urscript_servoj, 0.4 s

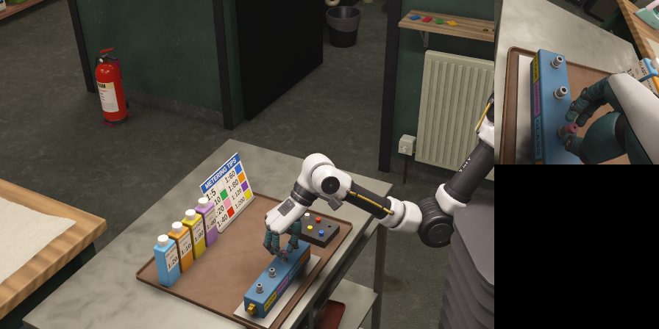R joints 23 -3 102 13 -89 -21, 536 -167 101, 4 2 -100, 90 43 4, 14, tips 14 31 124, 23 60 125, 6 61 125, -10 43 57, -22 41 51. Torso joints 419. Base. Camera 614 1069 1198, 0 -83 -56, -100 4 -6
servoj([0.4003, -0.0472, 1.7888, 0.2284, -1.5496, -0.3699])
rq_move(217)
set_thumb([0.014, 0.031, 0.124])
set_index([0.023, 0.060, 0.125])
set_middle([0.006, 0.061, 0.125])
set_ring([-0.010, 0.043, 0.057])
set_little([-0.022, 0.041, 0.051])
set_torso([0.419])
set_base([0.000, 0.000, 0.0000])

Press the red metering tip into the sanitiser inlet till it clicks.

servoj([0.4081, -0.0479, 1.7959, 0.2275, -1.5641, -0.3662])
rq_move(200)
set_thumb([0.015, 0.029, 0.124])
set_index([0.023, 0.066, 0.125])
set_middle([0.006, 0.065, 0.125])
set_ring([-0.010, 0.041, 0.061])
set_little([-0.022, 0.040, 0.057])
set_base([0.000, 0.000, 0.0001])
